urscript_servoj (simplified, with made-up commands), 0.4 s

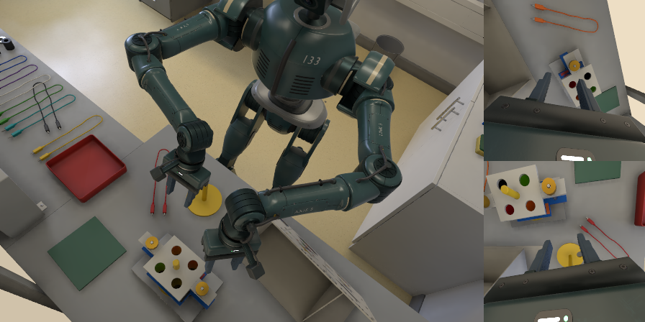R joints 90 17 -87 84 -105 87 68, 544 -37 191, 27 -1 -96, -3 -100 1, 49. L joints 95 23 -90 65 81 -84 -93, 633 157 220, 26 4 -97, 69 -70 15, 50. Torso joints 400. Base. Camera 816 209 941, -52 -20 -83, -54 83 14
right: servoj([1.5726, 0.3022, -1.5226, 1.4724, -1.8350, 1.5232, 1.1955])
right: rq_move(141)
left: servoj([1.6550, 0.4024, -1.5654, 1.1264, 1.4218, -1.4709, -1.6190])
left: rq_move(138)
set_torso([0.400])
set_base([0.000, 0.000, 0.0000])

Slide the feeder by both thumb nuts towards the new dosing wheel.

right: servoj([1.5482, 0.1620, -1.5461, 1.0941, -1.9132, 1.3806, 1.0271])
left: servoj([1.5988, 0.3820, -1.6299, 1.0974, 1.3473, -1.2678, -2.2327])
set_torso([0.401])
set_base([0.000, 0.000, 0.0001])
